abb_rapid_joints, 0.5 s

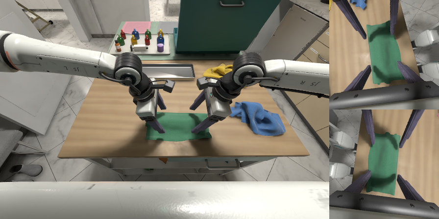R joints 86 51 -96 119 -92 67 -19, 397 -121 878, 5 29 -96, 100 -5 3, 97. L joints 98 28 -108 112 -90 57 -10, 398 9 878, 5 -29 -96, -100 5 -6, 97. Torso joints 351. Base. Head 0 55. Camera 142 0 1309, 57 0 -82, 0 -100 0
T_ROB_R: MoveAbsJ [86.3,50.6,-95.7,119.4,-92.5,67.0,-18.8], vmax, fine, tool0;
T_ROB_R: g_MoveTo 97.2;
T_ROB_L: MoveAbsJ [97.9,27.6,-108.4,112.0,-89.8,56.6,-9.9], vmax, fine, tool0;
T_ROB_L: g_MoveTo 97.3;
Set_torso [351.3];
Set_base [0.0,0.0,0.0];
Set_head [-0.1,55.1];

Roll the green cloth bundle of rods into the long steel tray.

T_ROB_R: MoveAbsJ [83.6,48.7,-93.5,112.9,-86.7,63.5,-25.0], vmax, fine, tool0;
T_ROB_R: g_MoveTo 110.2;
T_ROB_L: MoveAbsJ [93.9,28.2,-105.6,105.8,-84.5,53.6,-18.8], vmax, fine, tool0;
T_ROB_L: g_MoveTo 110.3;
Set_base [-0.1,0.0,0.0];
